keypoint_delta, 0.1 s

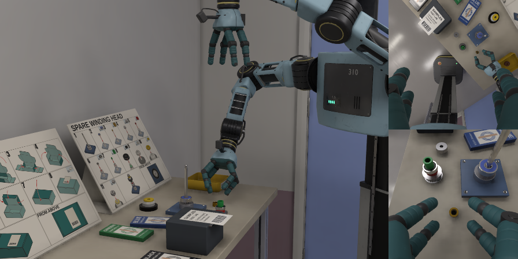R 70 443 1503, -25 74 -62, -93 0 37, 39, tips 19 -28 131, 19 28 131, -19 28 131, -19 -28 131. L 90 40 1333, 0 100 0, -43 0 90, 112, tips 19 66 131, 19 -66 131, -19 -66 131, -19 66 131. Base. Camera 498, 0 17 99, 100 1 0

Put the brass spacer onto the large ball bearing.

R499503497495501502503501499t500503500i500498500m500498500r500502500 L500500500 B500500500
